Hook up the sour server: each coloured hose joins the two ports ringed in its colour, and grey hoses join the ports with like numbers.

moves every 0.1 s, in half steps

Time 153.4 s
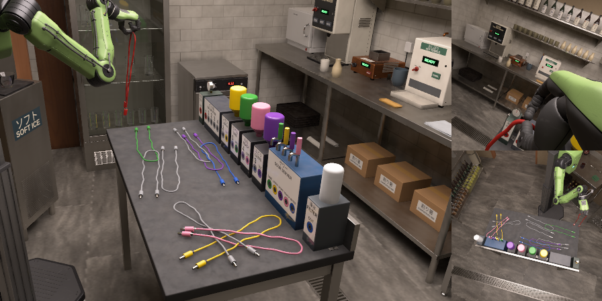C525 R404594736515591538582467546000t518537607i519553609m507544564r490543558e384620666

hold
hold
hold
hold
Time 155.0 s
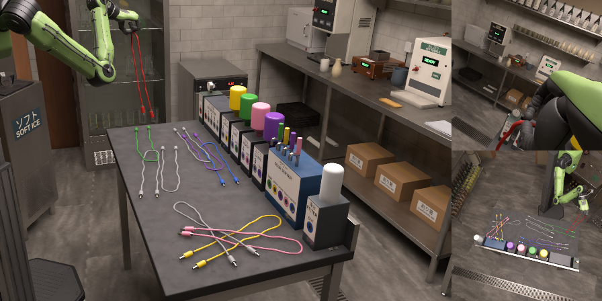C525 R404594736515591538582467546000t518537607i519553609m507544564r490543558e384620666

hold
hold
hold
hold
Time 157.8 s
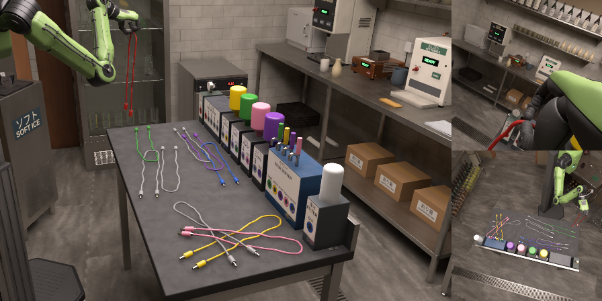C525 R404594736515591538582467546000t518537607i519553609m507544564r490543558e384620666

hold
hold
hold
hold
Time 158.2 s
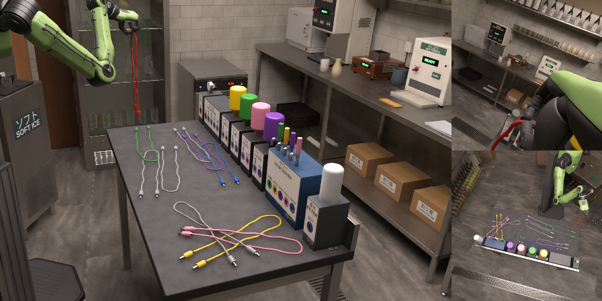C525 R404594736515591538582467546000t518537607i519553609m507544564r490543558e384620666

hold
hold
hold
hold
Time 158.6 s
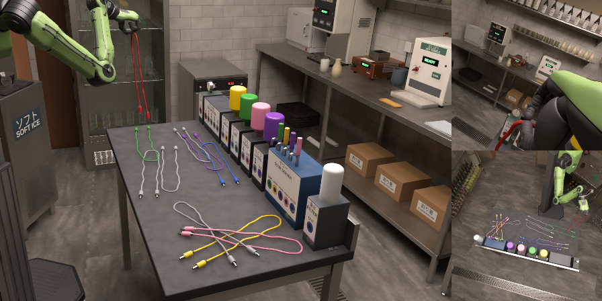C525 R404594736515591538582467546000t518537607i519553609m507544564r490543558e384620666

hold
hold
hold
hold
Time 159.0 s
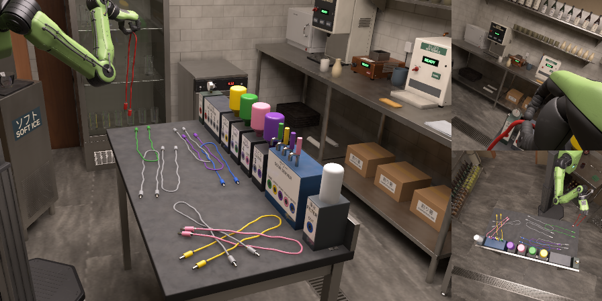C525 R404594736515591538582467546000t518537607i519553609m507544564r490543558e384620666

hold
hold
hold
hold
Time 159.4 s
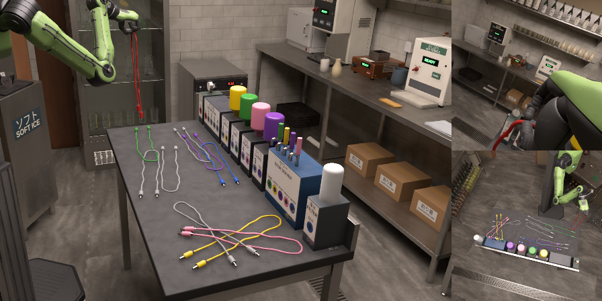C525 R404594736515591538582467546000t518537607i519553609m507544564r490543558e384620666

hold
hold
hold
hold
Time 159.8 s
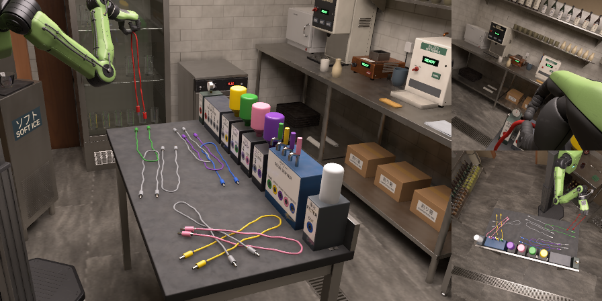C525 R404594736515591538582467546000t518537607i519553609m507544564r490543558e384620666

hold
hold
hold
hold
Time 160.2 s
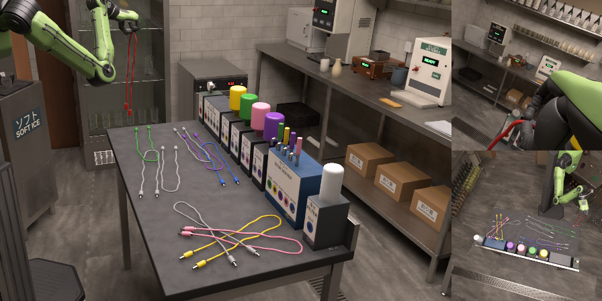C525 R404594736515591538582467546000t518537607i519553609m507544564r490543558e384620666

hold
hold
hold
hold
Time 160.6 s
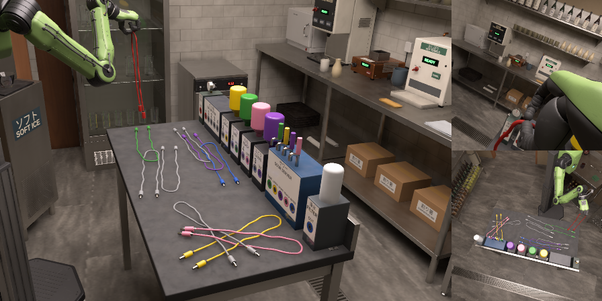C525 R404594736515591538582467546000t518537607i519553609m507544564r490543558e384620666

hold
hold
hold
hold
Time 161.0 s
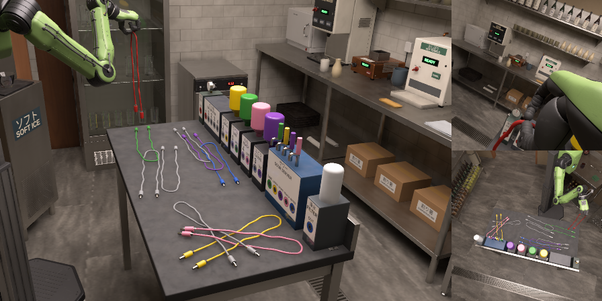C525 R404594736515591538582467546000t518537607i519553609m507544564r490543558e384620666

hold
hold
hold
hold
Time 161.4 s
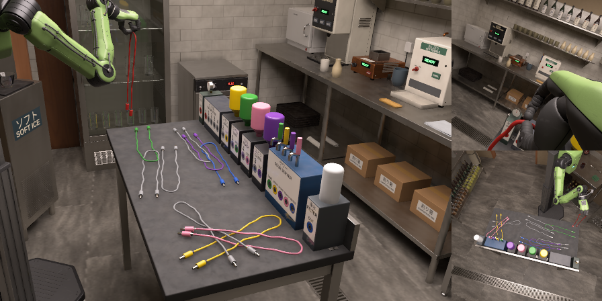C525 R404594736515591538582467546000t518537607i519553609m507544564r490543558e384620666

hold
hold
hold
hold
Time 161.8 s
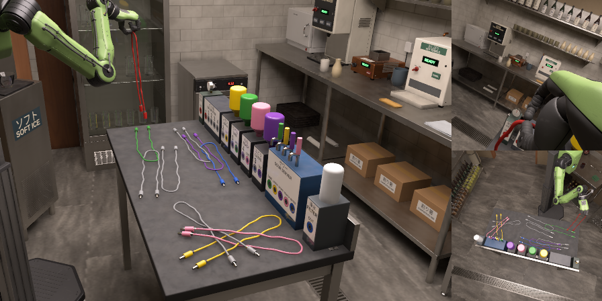C525 R404594736515591538582467546000t518537607i519553609m507544564r490543558e384620666

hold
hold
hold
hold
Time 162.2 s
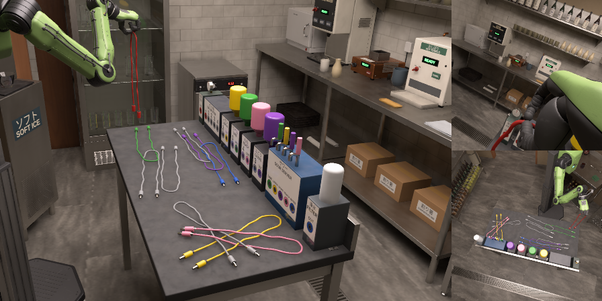C525 R404594736515591538582467546000t518537607i519553609m507544564r490543558e384620666

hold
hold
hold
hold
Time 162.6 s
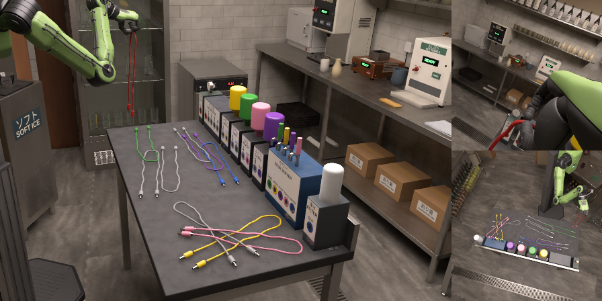C525 R404594736515591538582467546000t518537607i519553609m507544564r490543558e384620666

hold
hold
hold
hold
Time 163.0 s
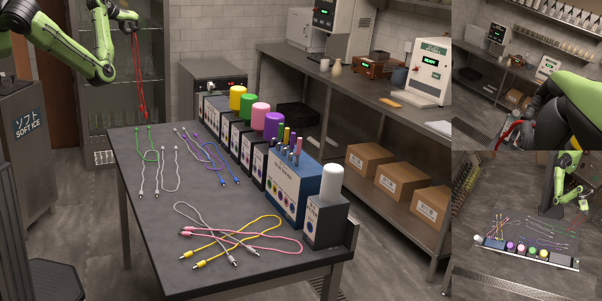C525 R404594736515591538582467546000t518537607i519553609m507544564r490543558e384620666

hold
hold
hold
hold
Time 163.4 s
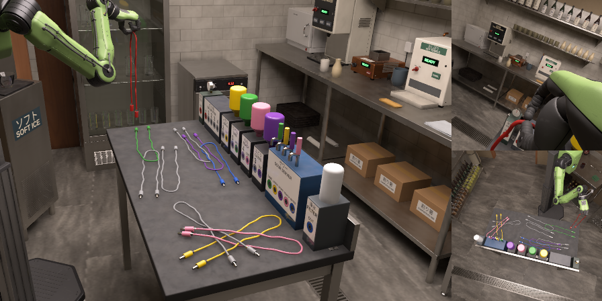C525 R404594736515591538582467546000t518537607i519553609m507544564r490543558e384620666

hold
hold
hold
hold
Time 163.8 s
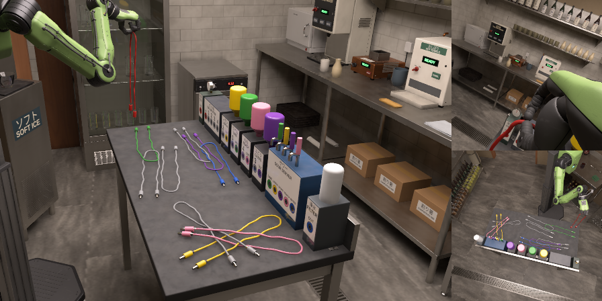C525 R404594736515591538582467546000t518537607i519553609m507544564r490543558e384620666

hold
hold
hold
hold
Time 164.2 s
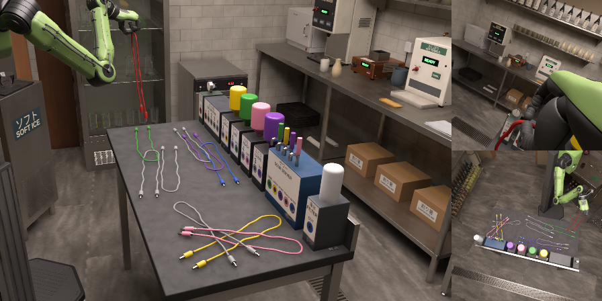C525 R404594736515591538582467546000t518537607i519553609m507544564r490543558e384620666

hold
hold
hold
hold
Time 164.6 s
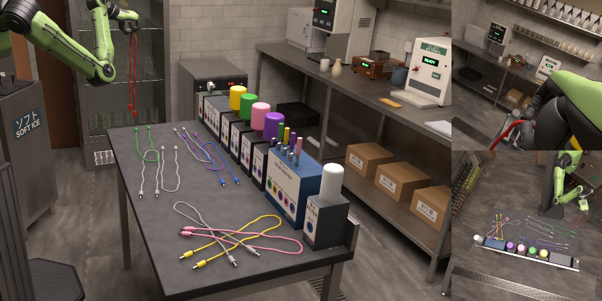C525 R404594736515591538582467546000t518537607i519553609m507544564r490543558e384620666

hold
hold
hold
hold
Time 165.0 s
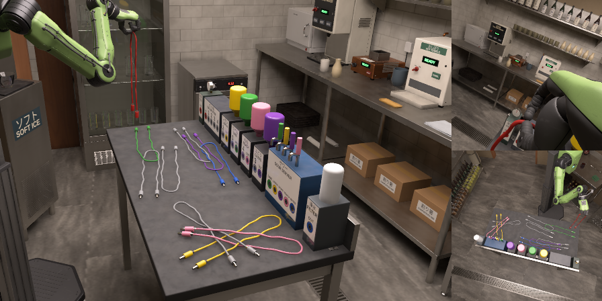C525 R404594736515591538582467546000t518537607i519553609m507544564r490543558e384620666

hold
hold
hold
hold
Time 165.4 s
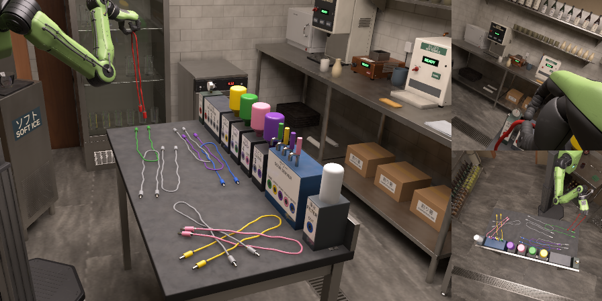C525 R404594736515591538582467546000t518537607i519553609m507544564r490543558e384620666

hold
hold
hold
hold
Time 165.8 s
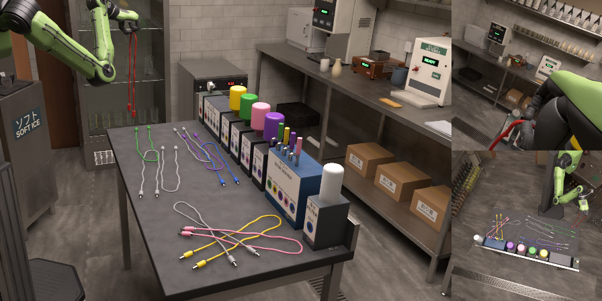C525 R404594736515591538582467546000t518537607i519553609m507544564r490543558e384620666

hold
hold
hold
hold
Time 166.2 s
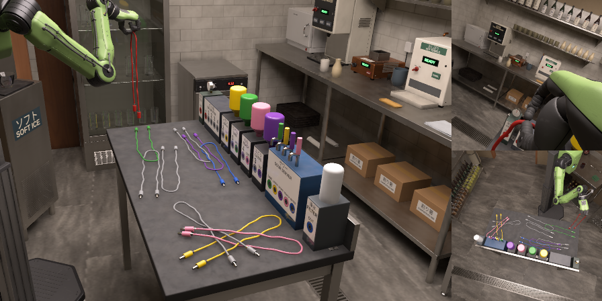C525 R404594736515591538582467546000t518537607i519553609m507544564r490543558e384620666

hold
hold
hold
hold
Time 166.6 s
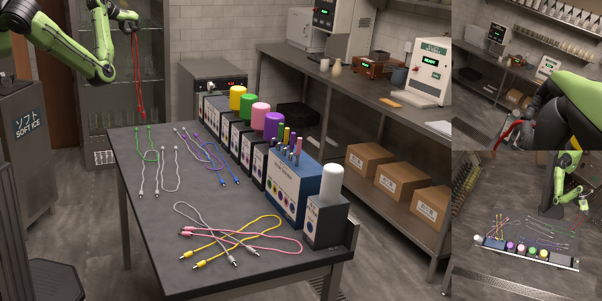C525 R404594736515591538582467546000t518537607i519553609m507544564r490543558e384620666

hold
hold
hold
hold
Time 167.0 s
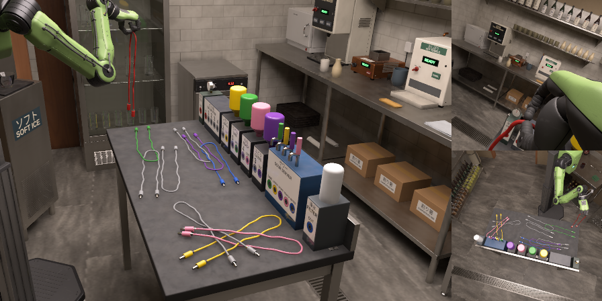C525 R404594736515591538582467546000t518537607i519553609m507544564r490543558e384620666

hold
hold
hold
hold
